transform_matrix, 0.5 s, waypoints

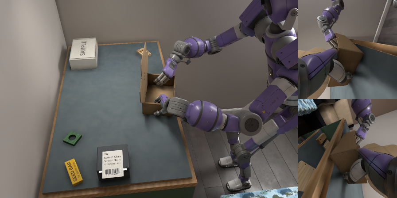R 591 -88 902, 63 1 -78, 21 96 18, 3, tips 15 33 123, 21 50 125, 5 52 126, -12 55 122. L 638 121 906, 57 -22 -79, 30 95 -5, 3, tips 17 -35 123, 22 -53 125, 7 -53 125, -12 -53 122. Base. Camera 772 963 1796, -9 -72 -69, -99 12 0
right matrix: -0.750 0.211 0.627 0.591 0.277 0.961 0.009 -0.088 -0.600 0.180 -0.779 0.902; gripper: 0.003; thumb: 0.015 0.033 0.123; index: 0.021 0.050 0.125; middle: 0.005 0.052 0.126; ring: -0.012 0.055 0.122
left matrix: -0.766 0.302 0.568 0.638 0.214 0.952 -0.217 0.121 -0.606 -0.045 -0.794 0.906; gripper: 0.003; thumb: 0.017 -0.035 0.123; index: 0.022 -0.053 0.125; middle: 0.007 -0.053 0.125; ring: -0.012 -0.053 0.122
base: 0.000 0.000 0.000

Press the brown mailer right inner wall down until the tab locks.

right matrix: -0.773 0.091 0.628 0.653 0.182 0.980 0.082 -0.099 -0.608 0.177 -0.774 0.901; gripper: 0.000; thumb: 0.020 0.071 0.104; index: 0.019 0.027 0.112; middle: 0.005 0.037 0.118; ring: -0.012 0.048 0.120
left matrix: -0.782 0.186 0.595 0.672 0.119 0.981 -0.151 0.113 -0.612 -0.048 -0.789 0.905; gripper: 0.000; thumb: 0.020 -0.072 0.104; index: 0.019 -0.029 0.113; middle: 0.005 -0.041 0.119; ring: -0.011 -0.047 0.119
